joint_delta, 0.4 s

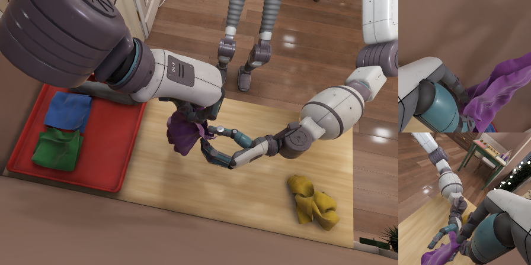R joints 132 40 -85 69 128 -89 -63, 812 -204 373, -1 0 -100, -11 99 0, 0, tips 17 52 152, 30 63 154, 4 58 153. L joints 83 26 -63 79 138 -31 5, 798 -151 142, -39 -92 -7, -92 39 0, 22, tips 21 -37 153, 30 -79 155, 6 -79 155. Torso joints 401. Base. Camera 980 -177 765, -29 -1 -96, -14 99 3

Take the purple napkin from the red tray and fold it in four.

Rt509531485i499479489m503491495 L506503498506496503511501t500501500m500500500
